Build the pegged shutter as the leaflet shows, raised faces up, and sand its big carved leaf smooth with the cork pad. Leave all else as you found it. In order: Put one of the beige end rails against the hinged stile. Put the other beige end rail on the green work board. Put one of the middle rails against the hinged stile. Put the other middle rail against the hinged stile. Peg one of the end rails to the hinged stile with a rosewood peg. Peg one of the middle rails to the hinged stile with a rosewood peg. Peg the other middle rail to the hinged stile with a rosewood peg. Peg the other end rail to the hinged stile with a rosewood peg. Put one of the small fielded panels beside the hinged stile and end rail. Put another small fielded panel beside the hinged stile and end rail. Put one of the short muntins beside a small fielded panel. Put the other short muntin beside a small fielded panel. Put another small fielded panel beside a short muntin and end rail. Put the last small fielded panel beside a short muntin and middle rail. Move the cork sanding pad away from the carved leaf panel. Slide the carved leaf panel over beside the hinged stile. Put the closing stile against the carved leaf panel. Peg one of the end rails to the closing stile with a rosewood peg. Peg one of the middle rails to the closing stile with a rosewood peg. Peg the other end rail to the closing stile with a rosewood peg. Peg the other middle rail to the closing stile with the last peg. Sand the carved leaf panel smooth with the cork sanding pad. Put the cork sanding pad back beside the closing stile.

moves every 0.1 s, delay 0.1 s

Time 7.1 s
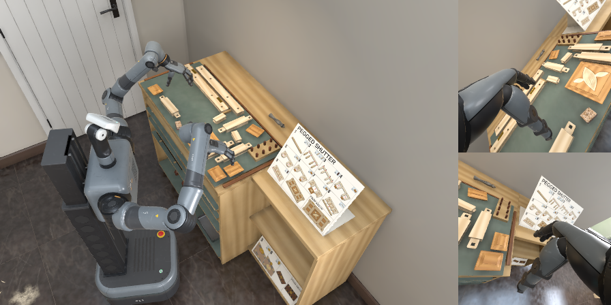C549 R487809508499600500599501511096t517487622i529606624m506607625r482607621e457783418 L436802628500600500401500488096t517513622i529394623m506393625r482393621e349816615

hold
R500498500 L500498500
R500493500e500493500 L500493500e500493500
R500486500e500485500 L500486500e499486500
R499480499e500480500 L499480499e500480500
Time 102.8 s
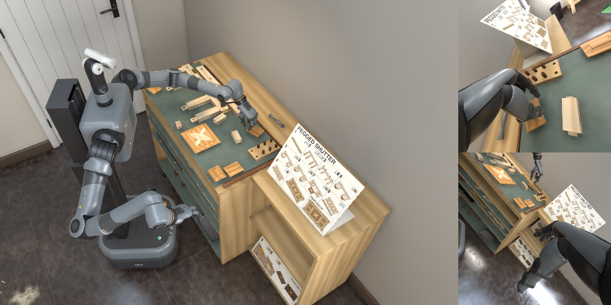C549 R453820435500600500567500574096t517487622i529606623m506607625r482607621e361813427 L525841585500600500420500560010t517472624i525435625m506456575r487460567e428805642

L525500458500500500500
L522501464
L515500475
L506500489
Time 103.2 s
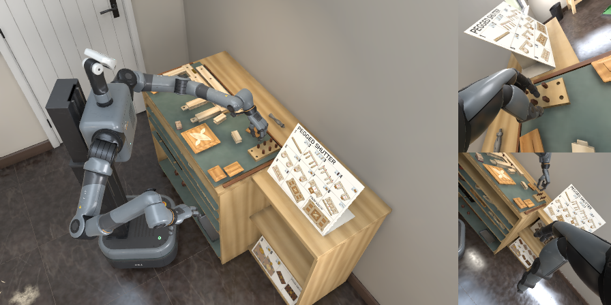C549 R453820435500600500567500574096t517487622i529606623m506607625r482607621e361813427 L536841567499600501421499561010t517472624i525435625m506456575r487460567e439802625

R500499501
hold
hold
hold
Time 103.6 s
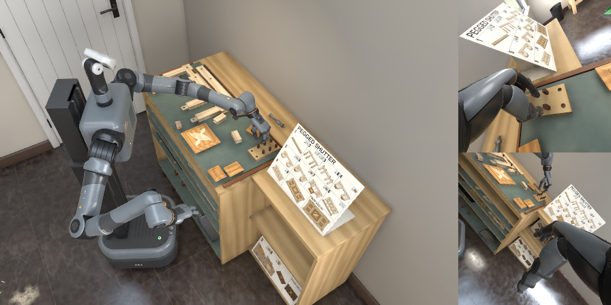C549 R453820435500600500567500574096t517487622i529606623m506607625r482607621e361813427 L538841565500600501420500561010t517472624i525435625m506456575r487460567e441802622

hold
R499500500 L500500499
hold
hold
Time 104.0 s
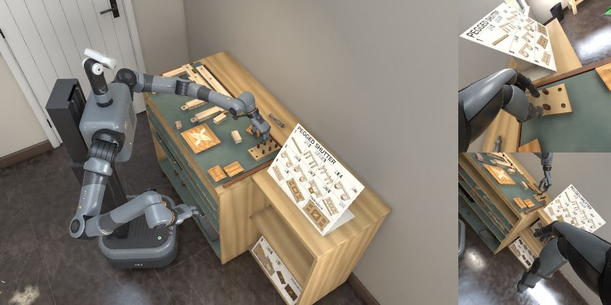C549 R453820435500600500567500574096t517487622i529606623m506607625r482607621e361813427 L538841564500600501420500561010t517472624i525435625m506456575r487460567e441802622

hold
L501506500
L501513500
L500517500
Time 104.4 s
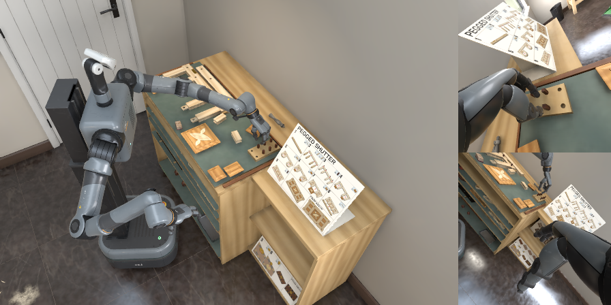C549 R452820435500600500567500574096t517487622i529606623m506607625r482607621e361813427 L538843564500600500420500561010t517472624i525435625m506456575r487460567e441802621

L499517501
L499515500
L500511500
L500505500
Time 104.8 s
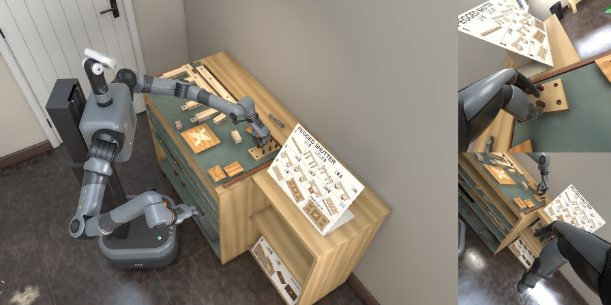C549 R453820435500600500567500574096t517487622i529606623m506607625r482607621e361813427 L538849564500600500420500561010t517472624i525435625m506456575r487460567e440805620

hold
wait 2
Lt500495500i500505500
hold
L500500501t500495500i500506500
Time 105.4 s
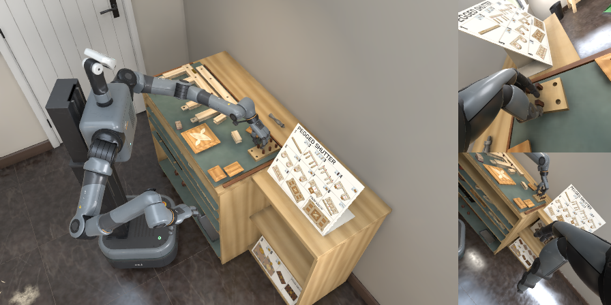C549 R453820435500600500567500574096t517487622i529606623m506607625r482607621e361813427 L538850564500600500420500561008t517471624i525436625m506456575r487460567e440805620

Lt500495500i500506500
Lt500496500i500506500
Lt499495500i499506500
L500500499t500497499i500505498
